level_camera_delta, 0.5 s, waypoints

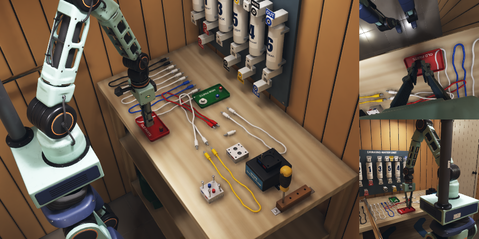R -220 1119 1139, 0 100 0, -50 0 87, 14. Base. Camera 2037, -6 70 71, 100 9 0

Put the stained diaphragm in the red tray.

R501530502501499500486 B500500500
